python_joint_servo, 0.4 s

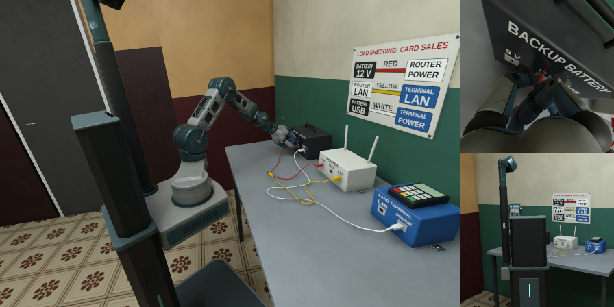R joints -56 51 41 97 25 -1 128, 737 47 51, 65 -36 -67, -61 -77 -17, 5, tips 0 -10 157, -22 0 96, 0 14 157, 16 0 128. Torso joints 548. Base. Camera -194 -624 497, 54 75 -39, 78 -61 -10
arm.servo_j([-0.972, 0.887, 0.723, 1.694, 0.430, -0.017, 2.237])
arm.gripper.move(0.005)
arm.move_thumb(0.000, -0.010, 0.157)
arm.move_index(-0.022, 0.000, 0.096)
arm.move_middle(0.000, 0.014, 0.157)
arm.move_ring(0.016, 0.000, 0.128)
torso.move(0.548)
base.move(0.000, 0.000, 0.000)

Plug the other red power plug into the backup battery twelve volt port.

arm.servo_j([-0.976, 0.886, 0.723, 1.695, 0.435, -0.017, 2.240])
arm.gripper.move(0.025)
arm.move_thumb(0.000, -0.022, 0.154)
arm.move_index(-0.023, 0.000, 0.097)
arm.move_middle(0.000, 0.022, 0.156)
arm.move_ring(0.018, 0.000, 0.125)
